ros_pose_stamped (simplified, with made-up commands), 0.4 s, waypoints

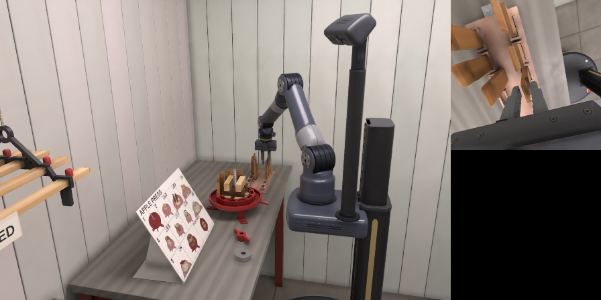R 343 -411 116, 0 0 -100, -100 1 0, 20. Base. Camera 20 1513 817, 26 -92 -31, -96 -26 -3
pose: {position: {x: 0.3430, y: -0.4108, z: 0.1164}, orientation: {x: 0.705, y: -0.709, z: -0.001, w: 0.001}}
gripper: {position: 0.0199}
base: {forward: 0.0000, left: 0.0000, turn_left: 0.000}

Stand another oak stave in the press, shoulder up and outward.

pose: {position: {x: 0.3430, y: -0.4111, z: 0.1169}, orientation: {x: 0.705, y: -0.709, z: 0.000, w: 0.001}}
gripper: {position: 0.0000}
base: {forward: 0.0000, left: 0.0002, turn_left: 0.000}
